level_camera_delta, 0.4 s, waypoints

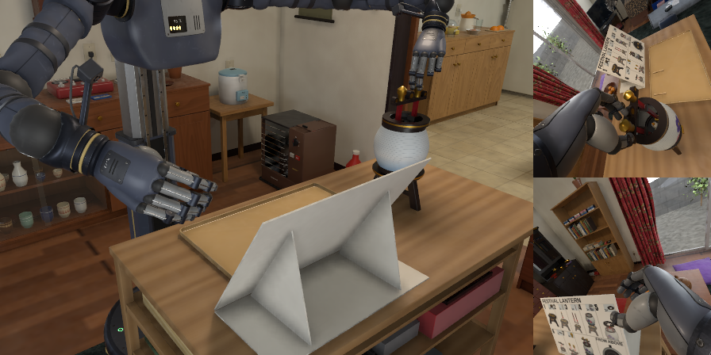R -95 292 620, 73 48 48, 56 -1 -83, 34, tips 15 23 125, 21 71 125, 4 71 125, -12 72 122, -28 74 109. L 395 289 1237, 0 100 0, 40 0 92, 32, tips 15 -23 125, 24 -70 125, 6 -70 126, -10 -40 66, -22 -39 60. Base. Camera 618, 0 41 91, 100 -1 0

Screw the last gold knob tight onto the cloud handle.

R500501499500500500501t500500500i500500500m500499500r500500500l500500500 L502500497500500500501t500500500i500500500m500500500r500500500l500500500 B500500500
